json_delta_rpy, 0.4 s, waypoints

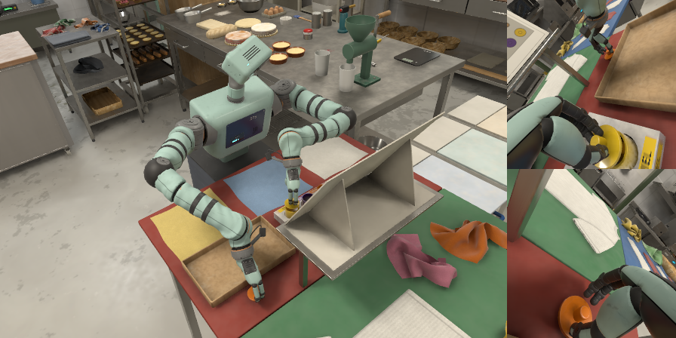R 678 -362 869, 0 0 -100, 95 -31 0, 34, tips 13 16 104, 20 63 105, 5 63 105. L 510 -79 935, 0 0 -100, -87 50 0, 10, tips 13 -27 104, 20 -49 105, 5 -49 105. Base. Camera 1230 -691 1828, -66 43 -62, 59 80 -7

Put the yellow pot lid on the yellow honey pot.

{"right": {"position": {"x": 0.0, "y": -0.3, "z": -0.1}, "rotation": {"roll": -0.1, "pitch": 0.0, "yaw": 0.0}, "thumb": {"thumb_x": 0.2, "thumb_y": -0.1, "thumb_z": -0.2}, "index": {"index_x": 0.0, "index_y": -0.9, "index_z": -0.3}, "middle": {"middle_x": 0.0, "middle_y": 0.2, "middle_z": 0.1}}, "left": {"position": {"x": 0.6, "y": -0.3, "z": -4.2}, "grip": 0.00, "thumb": {"thumb_x": -0.1, "thumb_y": -5.3, "thumb_z": -1.3}, "index": {"index_x": 0.3, "index_y": 3.1, "index_z": -0.7}, "middle": {"middle_x": -0.1, "middle_y": 2.5, "middle_z": -1.3}}, "base": {"forward": 0.1, "left": 0.0, "turn_left": 0.0}}
